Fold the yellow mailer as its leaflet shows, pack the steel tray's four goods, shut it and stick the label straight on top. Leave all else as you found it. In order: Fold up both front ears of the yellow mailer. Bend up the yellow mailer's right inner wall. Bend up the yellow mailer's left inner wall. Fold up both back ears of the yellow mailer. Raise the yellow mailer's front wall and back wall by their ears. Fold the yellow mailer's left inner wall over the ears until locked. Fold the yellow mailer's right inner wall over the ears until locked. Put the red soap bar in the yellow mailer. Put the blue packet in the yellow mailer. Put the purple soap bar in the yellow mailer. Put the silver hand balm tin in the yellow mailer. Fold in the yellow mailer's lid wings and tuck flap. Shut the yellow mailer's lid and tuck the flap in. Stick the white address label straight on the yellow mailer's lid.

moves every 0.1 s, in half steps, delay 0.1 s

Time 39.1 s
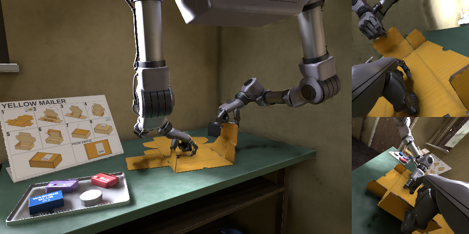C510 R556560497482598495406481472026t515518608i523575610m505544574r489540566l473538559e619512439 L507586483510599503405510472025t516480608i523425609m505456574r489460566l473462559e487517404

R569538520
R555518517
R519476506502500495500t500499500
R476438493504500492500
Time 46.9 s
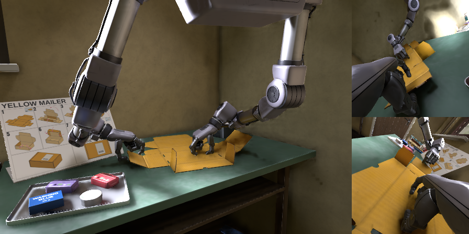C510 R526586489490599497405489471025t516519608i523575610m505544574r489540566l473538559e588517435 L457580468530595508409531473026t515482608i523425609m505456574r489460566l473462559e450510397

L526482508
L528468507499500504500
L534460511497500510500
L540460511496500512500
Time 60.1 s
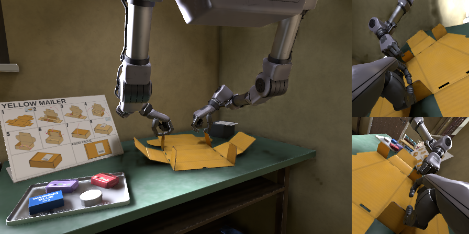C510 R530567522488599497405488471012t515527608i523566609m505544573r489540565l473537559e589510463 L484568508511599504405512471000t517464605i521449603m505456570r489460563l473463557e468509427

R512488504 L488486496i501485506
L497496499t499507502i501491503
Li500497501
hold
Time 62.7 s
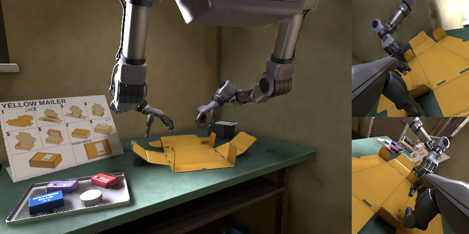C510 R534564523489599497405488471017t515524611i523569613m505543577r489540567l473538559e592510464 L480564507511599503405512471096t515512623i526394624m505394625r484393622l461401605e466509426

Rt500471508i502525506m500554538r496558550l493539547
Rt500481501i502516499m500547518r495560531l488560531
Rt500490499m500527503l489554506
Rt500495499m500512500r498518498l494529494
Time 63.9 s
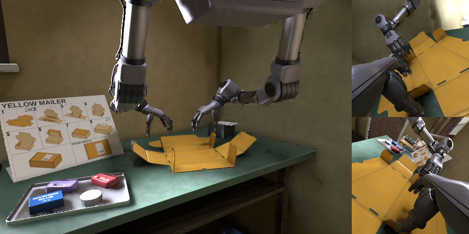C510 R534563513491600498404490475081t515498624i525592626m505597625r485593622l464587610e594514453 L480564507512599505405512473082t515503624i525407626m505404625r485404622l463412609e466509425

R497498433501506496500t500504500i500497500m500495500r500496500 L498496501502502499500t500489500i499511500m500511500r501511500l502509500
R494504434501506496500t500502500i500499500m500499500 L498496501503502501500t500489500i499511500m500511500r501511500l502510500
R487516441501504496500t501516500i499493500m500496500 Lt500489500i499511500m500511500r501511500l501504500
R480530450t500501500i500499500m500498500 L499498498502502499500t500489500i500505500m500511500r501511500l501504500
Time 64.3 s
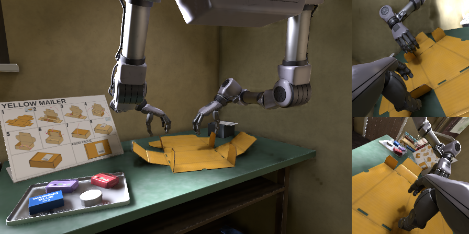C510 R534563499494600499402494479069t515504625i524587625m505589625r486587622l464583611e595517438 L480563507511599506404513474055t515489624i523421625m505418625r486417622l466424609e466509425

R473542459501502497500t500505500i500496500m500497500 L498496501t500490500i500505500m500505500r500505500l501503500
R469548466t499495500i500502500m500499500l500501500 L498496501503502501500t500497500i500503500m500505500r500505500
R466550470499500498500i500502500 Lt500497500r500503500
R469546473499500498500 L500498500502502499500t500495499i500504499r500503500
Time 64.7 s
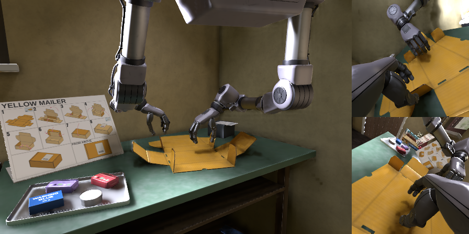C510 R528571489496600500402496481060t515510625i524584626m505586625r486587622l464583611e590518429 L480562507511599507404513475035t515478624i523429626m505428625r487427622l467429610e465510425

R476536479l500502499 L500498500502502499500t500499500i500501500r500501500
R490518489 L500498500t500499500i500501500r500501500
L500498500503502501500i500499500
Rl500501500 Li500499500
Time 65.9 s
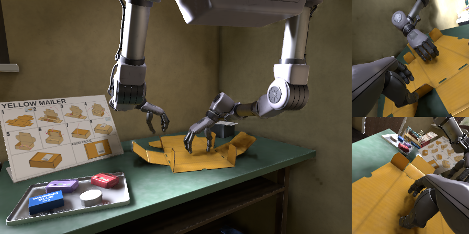C510 R524578485497600499402497481064t515508625i524586626m505586625r486587622l464583611e586518426 L479561507511599511403513479031t515476624i523430625m505430625r487430622l467429610e465510424

hold
hold
R500514500l500501500 L501514502494502500500t500497500i500503500m500503500r500503500l501503500
R500528500l499505498 L504530505486502496500i500501500m500501500r500504500l501504500
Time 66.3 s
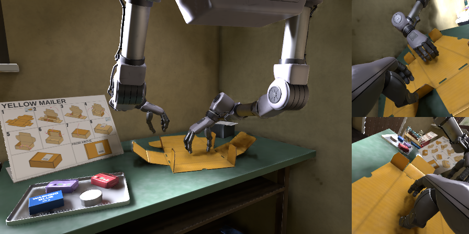C510 R524578485497600499402497481064t515508625i524586626m505586625r486587622l465582611e586518426 L479561507511599511403513480031t515476624i523430625m505430625r487430622l467429610e465510424

R501528502 L510542509479504495500t501485496i499507498m500504499
R501520502 L512548509475504496500t500499500i500502500m500502500
R500518500l500501500 L509544507477504495500t501493498i500504499
R501522497 L506534504482502498500t501486496i499508498m500504499r500504500l501504500
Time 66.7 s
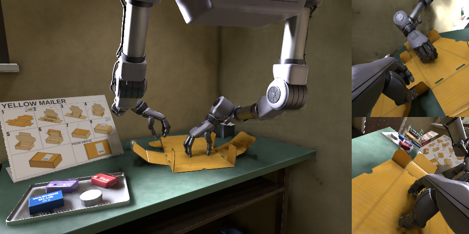C510 R523582485497600499402497481064t516507625i524586626m505586625r486587622l464583611e585517427 L481569508514599497403514481017t516467622i522435624m505434625r488434622l468433610e465505434

R503524497t498500500 L504516501t500502501i500500501m500502500r500503500
Rl500502499 L506506500497500503500t499504503i500500502m500504501r500505500l501506500
R506522494t496502500l500502499 L508502497499500504500t499506503i500500502m500503501r500505500l501506500
L506498500499500504500t500499501i500505500m500504500r500505500l501506500
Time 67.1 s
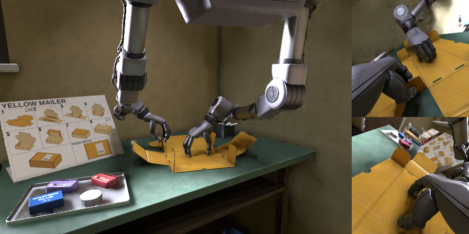C510 R523583486499600500402499482066t518505624i524586626m505586625r486587622l464584611e584517427 L482574508515598489403512481014t515466623i522437625m505436625r488437622l469437610e464500441

Rt495503500l500501500 L506500498499500504500t500496500i499506500m500506500r500505500l501506500
Rl500501500 L506500500499500504500t500496500i499506500r500505500l501506500
Rt494503500 L506500500t500496500i499506500m500505500r500505500l501505500
Rl500502499 L504500501499500503500t500496500i499507500m500506500r500505500
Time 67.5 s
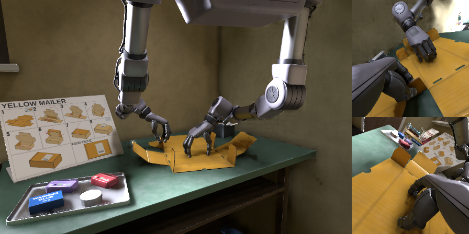C510 R523583486499600500402499482066t517506624i524587626m505587625r486587622l464583611e584517427 L483573508511599488402509481006t515464624i521443626m505443626r488444622l470445610e466502440

Rt494504501 L502500499499500503500t500496500m500505500
Rt493504501 Lt501492498i500505498m500502499r500502499l501503500
Rl500501500 Lt502478490i499511494m500504496r500504498
R505522496499498504500t493504500l499506498 Lt505466482i499517491m500507495r500505498
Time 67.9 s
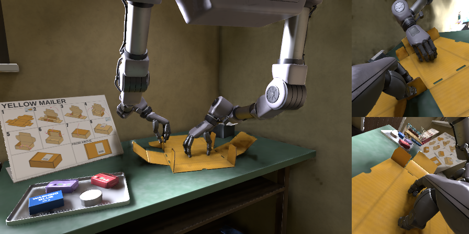C510 R523583486499600500402499482065t516506624i524587626m505587625r486587622l465581611e585517427 L484573508510599488402507481000t515462625i521448626m505447626r489447622l471448610e466502440

Rm500500501 Lt505465480i498519490m500508495
Rt497504500i500498500m500499500 Lt505466481i498521490m500509495r500506497l500501500
Rt499509500i500496500m500497500 Lt505467482
Rt499512500i500494500
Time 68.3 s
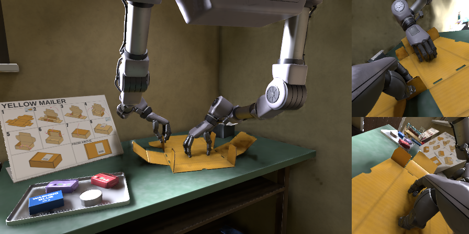C510 R523583485499600500402499482065t516506624i524586626m505587625r486587622l464583611e585517426 L484574508510599488402507481000t515459623i521447625m505447625r489447622l471450610e466502440

Rt499510500i500496500 L500496500t506467482
Rt499507500i500498500m500499500
Rt498505500i500499500
Rt498504500i500501500 L498496501
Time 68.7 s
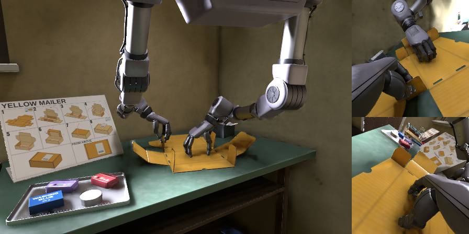C510 R523583486499600500402499482062t517507624i524584625m505585625r486587622l464584611e585517427 L484574508510599488402507481000t515459624i521447626m505447624r489447622l472451610e466502440

Rt498503500m500501500
hold
Rt498502500 L501494496505500502500
L502490489514498504500
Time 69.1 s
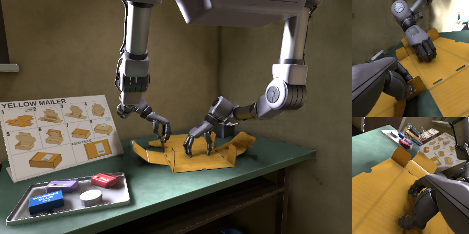C510 R523583486499600500402499482063t517507624i524584625m505585625r486587622l464584611e585517427 L484573508510599488402507481000t515459624i521447626m505447624r489447622l472451610e466502440

L505488479523498505500
L504488471530498506500
Rt498502501i500502500 L506488464532498508500
L507490459534496507500
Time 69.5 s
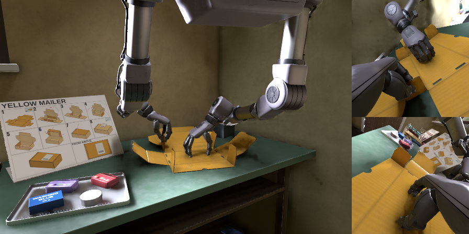C510 R523583486499600499402499482063t517507624i524584625m505586625r486587622l464584611e585517427 L485572505506600504402507481000t515459624i521448626m505447624r489447622l472451610e470510427

Rt498501501 L509494461536496506500
L511498460536498506500
L513504459534498507500
L511508460533498509500m500508496
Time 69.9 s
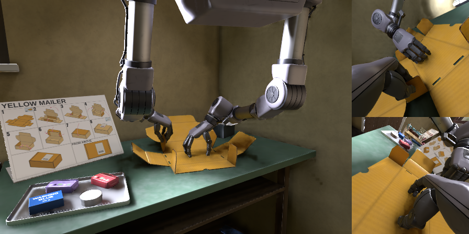C510 R523583485499600499402499482063t519508624i524586625m505586625r486587622l464584611e585517427 L485571499500595530402506481000t515459624i521447626m505447624r489447621l472451610e474516406

L511514460533500514500
L513520459531500515500
L512528457531500515500
L511536458531500515500
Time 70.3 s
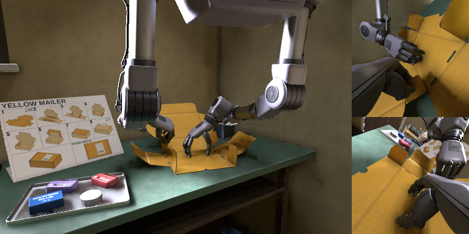C510 R523583486499600499402499482063t520508624i524586625m505586625r486587622l464584611e584517427 L487571493491584553402502481000t514459623i521447626m505447624r489448621l472451610e480517390

L509540461528500513500
L509544467523500511500t507467482m500509496r500504498
L504540475513500508500
L502528487506500504500
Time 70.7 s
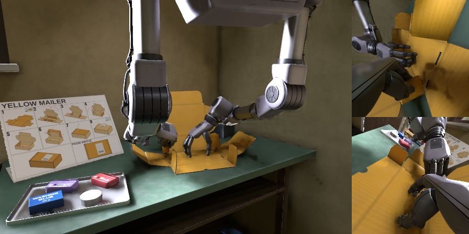C510 R523583486499600500402499482063t520508624i524586625m505586625r486587622l464584611e584517427 L488575488484569571402498481000t513458623i521446626m505447625r489448621l472451610e486516378

L501520496r500503499l500502499
hold
hold
L498506507487502498500
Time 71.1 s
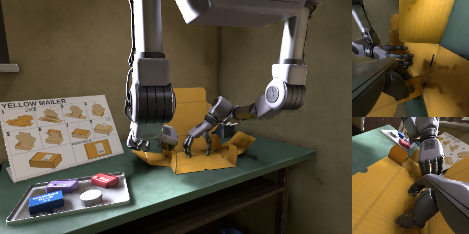C510 R523583486499600500402499482063t519508624i524586625m505586625r486587622l464584611e584517427 L489577486483566573402497480000t513458623i521446626m505447625r489448621l472451609e488516376

L495498517476502493500
L492488526468500488500
L493486528465500485500
L490484531463500486500
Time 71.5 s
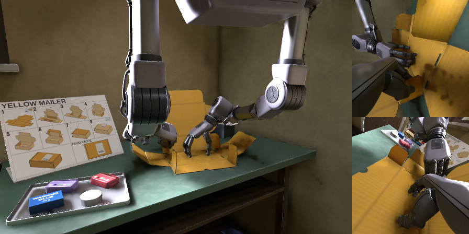C510 R523583486499600500402499482063t519508624i524586625m505586625r486587622l464584611e584517427 L488574489487575564402499481000t513458623i521446626m505447625r489448621l472452609e484517381

L491486529465502485500t506468482m500510494r500505498
L491486529469502484500
L492486524474502486500t504475488i499517493m500508496r500504498
L493488517484500491500t501491497i500506498m500503499r500502499
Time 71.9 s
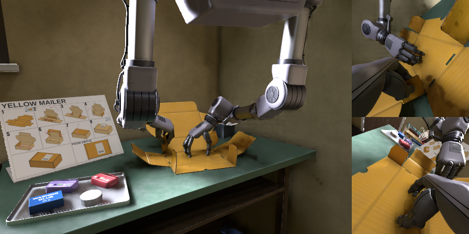C510 R523583486499600500402499482063t519508624i524586625m505586625r486587622l464584611e584518427 L486572494497590543402505481000t513458623i521446626m505447625r489447622l472453609e477517396

L497488510494500496500t500501500i500499500m500499500r500500499
L498488505497500497500l500499500
Rt496499500 L499490503i500499500m500499500r500499500l500498500
Rt495499500l500501499 L496492501497500499500t500499500i500499500m500499500r500499500
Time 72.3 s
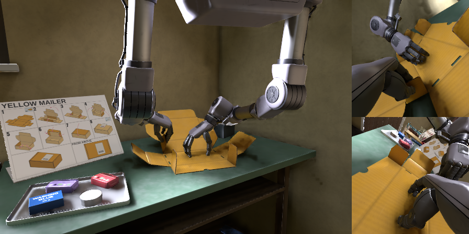C510 R523583486499600500402499482063t519508624i524586625m505586625r486587622l464584611e584517427 L486570496501593536402508481001t513461624i521445626m505445626r489446622l472453609e474517402

Rt494499500m500501501 L497490499499500498500t500500499i500498500m500498500r500499500l500498500
Rt493498501 L498474494509500501500t500504500i501495500m500495500r499494500l499495500
Ri500501500l500501499 L501458485516498503500t501510500i501492500m500492500r499491500l498491500
Rt492498501 L504450458520498503500t501513501i501490500m500490500r499491500l496482501
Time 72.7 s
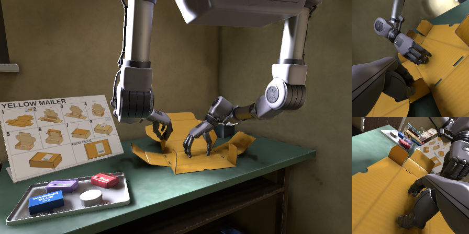C510 R523583486499600499402499482063t519508624i524586625m505586625r486587622l465581611e585517427 L485566497501593537402509481004t513462623i521442626m505443626r488443622l471450609e473517401

Rt491498500 L508452433522498503500t501512500i501490499m500490499r499490500l497486501
Rl499505499 L513472411515500499500t501507500
Rt490498499m500502500l499503499 L516494397504500494500l499494500
L521508393503500497500t501501501i500499500
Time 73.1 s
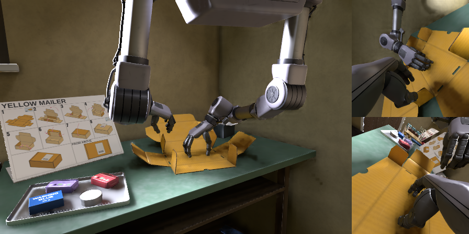C510 R523583485499600499402499482064t518508625i524587625m505586625r486587622l465580611e584517426 L486557484500587549402510481029t514475624i522431625m505431625r487431622l468433610e474516382

Rt490498499l499503499 L528514393507500502500
Rt489498500m500502501l499505499 L537518394516498509500
Rm500502501 L541522401522498515500
Rt489498500 L539520414523498517500
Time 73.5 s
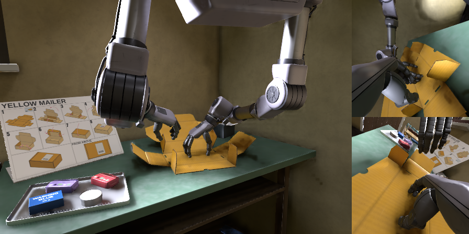C510 R523583485499600499402499483064t517507624i524587625m505586625r486587622l464585610e585517426 L492559462498584555402510481031t515476625i523430625m505430625r487430622l467429610e477509357

Rl500501499 L530516436521498516500
Rt489497499l500502499 L517510464
Rl500500499 L508504487505500502500
Rl500499500 L502500499
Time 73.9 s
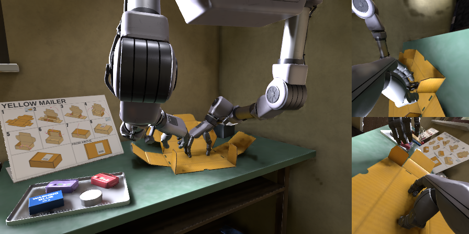C510 R523583485499600499401499483064t516508625i524587625m505587625r486587622l463587609e584517426 L498562448489575565402503481031t515476625i523430625m505430625r487430622l467429610e490499341

hold
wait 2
Rt489497499
Rm500502501
L501502502
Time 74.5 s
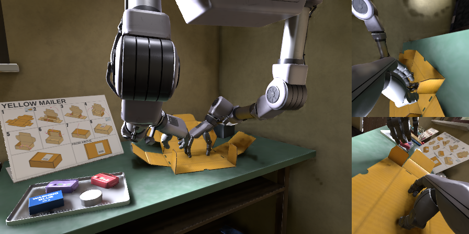C510 R523583485499600499401499483064t516507624i524587625m505586625r486587622l464586609e584517426 L498562447489574566402503481031t515476625i523430625m505430625r487430622l467429610e490499341

hold
L501502502
Rt496499500m500502501
Rt497499501
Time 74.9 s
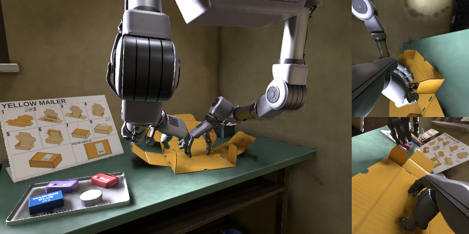C510 R523583485498600500402498482066t509506624i524587625m505587625r486587622l464586609e585517426 L498562448489574566402503481031t515476625i523430625m505430625r487430622l467429610e490499341

Rt499500501 L501504502t500497500i500502500m500501501r500502500l500502500
Rt501500501 L499524509500496500500t500496500i500504500m500504501r500504500l501504500
Rt502501500m500501500 L499546515500494500500t500490498i500505499m500502500
Rt503501500 L500556517501492502500t500498500i500501500r500501500l500502500
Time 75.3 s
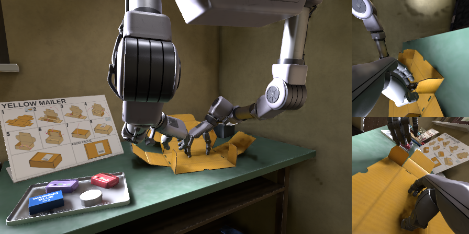C510 R523583485499600500402499482067t509505624i524587625m505587626r486587622l464586609e585517426 L498564448488574566402503480028t515474625i522432625m505431626r487432622l467431610e491500342

Rt503501500 L498550513500492500500t500499500i500502500m500503500r500502500l501502500
Rt504502500 L498532507t500498500i500503500m500505500r500505500l501505500
Rt504502501m500499501 L496510501499500498500t500496500i500504500l501506500
Rt505502501 L497500497499500498500i500504500m500505500r500506500l501506500
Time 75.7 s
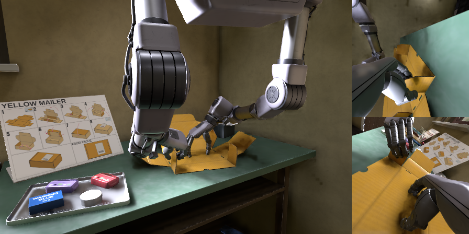C510 R523583486499600500402499481067t511506624i524587625m505589625r486587622l464586609e585517427 L497574452486574565403503475020t515470624i522435625m505435625r488435622l468435610e494503347

Rt505502501m500498500 L496500495501500497500t500497500i500504500m500505500r500506500l501506500
Rt505503501m500498500 L497500497501500497500t500497500i500504500m500505500r500506500l501506500
Rt506503501 L497500497501500496500t500496500i500504500m500505500r501506500l501507500
Rt506503501 L497502497t500496500i500504500m500505500r501506500
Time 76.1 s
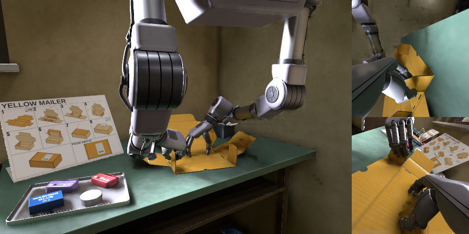C510 R523583486499600501402499481067t513506624i524587625m505588625r486587622l464586609e584517427 L496574452487574566403505476010t515466624i522440625m505441625r488443622l470442610e493504347

Rt506504501 L498502494501500497500t500496500i500505500m500505500
Rm500498500 Lt500498500i500505500m500505500
Rt506504501 Lt500501500i500505500m500504500r500501499
Lt501491497i500503498m500502498r500503499l501503500
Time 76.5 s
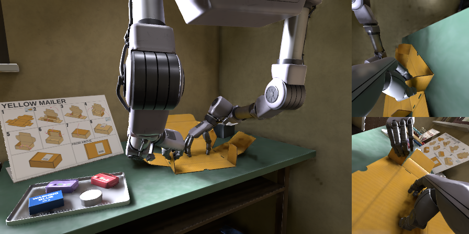C510 R523583487499600501402499481066t514506624i524587625m505587625r486587622l464586609e584517427 L496574452488574566403507476002t515463625i521446625m505447626r489447622l471447610e492504347

Lt503476490i499510495m500505496r500504498
Rt506504500 Lt505463481i499515492m500508495r500505498
Lt505463480i499516492m500509495r500506497
Rt507505500 L501498497497500499500m500510495
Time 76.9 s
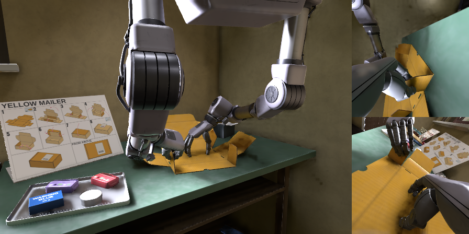C510 R523583487499600501402499481066t514506624i524587625m505587625r486587622l464586609e584517427 L495574452488574566403507476000t515461624i521449624m505448625r489448622l471450610e492504347

L500494506490500497500t506465481r501507497
Ri500499500 L499490515482500496500
Rt507506501m500498501 L496486525476502493500
L494486532474502492500
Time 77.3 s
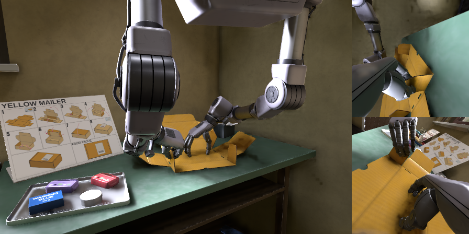C510 R523583487499600501402499481066t514506624i524587625m505587625r486587622l464586609e584517427 L495573453490578561403506476000t515460624i521449624m505448625r489447622l471450610e489505349

L492488537469502492500
Rt507507501 L490492544467500491500r501509496
L488498549466500489500
Rt508507501m500499500 L488504549466502489500
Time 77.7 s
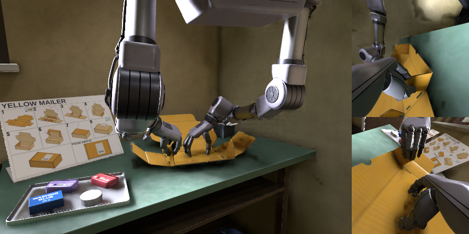C510 R523583487498600501402499481065t514506624i524586625m505586626r486587622l464586609e585517427 L494572459495591542403506476000t515460624i521448624m505448625r489447622l471450610e482511360

L489510546465502491500
L490516544465502491500
Rt508508501 L493522539467500491500
R505520485t505505501i500498500m500497500r500498500l501497500 L493524534469500492500
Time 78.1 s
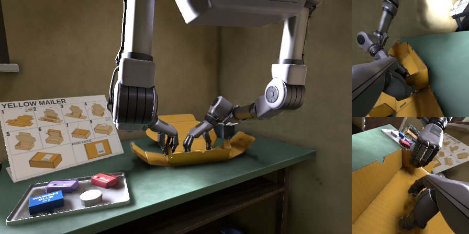C510 R523583487499600501402499481065t514506624i524586625m505587625r486587622l464586609e584517427 L492574466502599516403506476000t516460624i521448624m505448625r489448622l471450610e478516379

R505506483497496503500t502502500i500499500m500499500r500496500 L495526527478502493500
R505488483497494503500t502515499i499493500m500496499 L498526520486502496500
R506470494500494506500t502529496i499485499m500493499 L500518511
R512456511505496507500t501533493i499482498m500490498r501494500l501495500 Lt503467482r501509496
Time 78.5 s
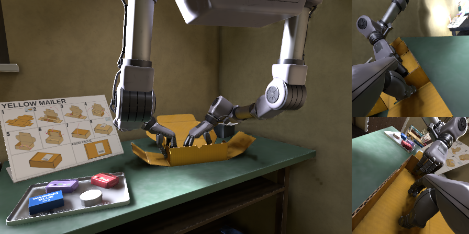C510 R523582484499600500402499478058t516511625i524584625m505585625r486584622l464583609e585518426 L491579471507600499403507476000t516460623i521448624m505448625r489448622l471450610e475517394

R522450520509498507500t502529491i498481496m500487498r501491500l502492500 L501508504
R527442529513500508500t499488503i500503501m500501501r500498500l501497500
R531438534517500507500t498482506i500505502m500501502r500498500l501498500
R534442535517500507500i500505503m500499502r500496500l501496500
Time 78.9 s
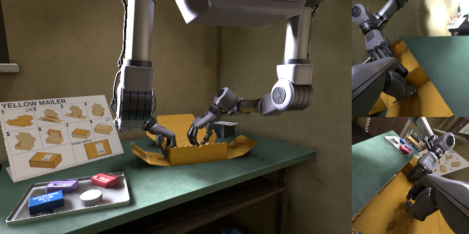C510 R527571488493600507403495476012t517541619i522565623m505573624r487577622l466577609e590518425 L490580471507600498403506476000t516460623i521448624m505448625r489449622l471450610e475517395

R538452542513500508500i500499500l501495500
R545464548510500509500i500499500m500495500r500495500l501495500
R549478555507500508500m500497500r500496500
R552492556504502505500
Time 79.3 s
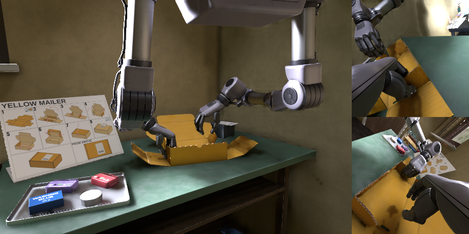C510 R535560497488598517403492475032t515524625i523570625m505572626r487573622l467573609e600517429 L490580471507600498403506476000t516460623i521448624m505448625r489449622l471450610e475517395

R547498553502502506500l500499500
R538500542 Lr501510495
R524502525501500502500
hold
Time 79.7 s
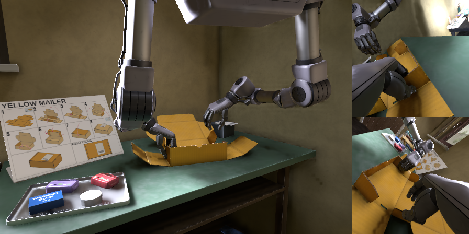C510 R544559508484597519404488476032t515523625i523570625m505570626r487570622l467571609e610515438 L491580471507600498403506476000t516460623i521448624m505448625r489449622l471450610e475517395

R501500502
R501500502
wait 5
R501498504
hold
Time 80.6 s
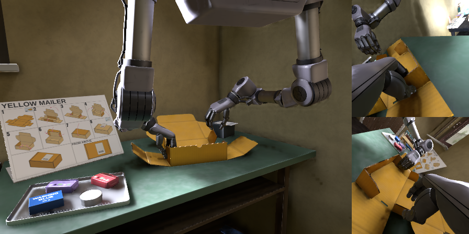C510 R545559509483597519404488476032t515523625i523570625m505570626r487570622l467571609e610515439 L490580471507600498403506476000t516460623i521448624m505448625r489449622l471450610e475517395

hold
Lt502467482r501510494
hold
R501510502496500499500t500504500i500496500m500496500r500496500l501497500
R498524505490498497500t500505499i500497499m500498499l501496500
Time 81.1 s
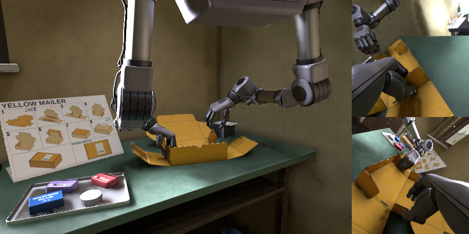C510 R546559509483597519404488476031t515523625i523570625m505570626r487570622l467571609e610515439 L490580471507600498403506476000t515460623i521448624m505448625r489449622l471450610e475517395

R494538506484498497500t501515496i499493498m500496498
R491548510479498495500t500502500i500499500m500498500
R493548509479498495500t500506499i500497500m500498500
R492540507483498495500t499494502i500503501m500501501
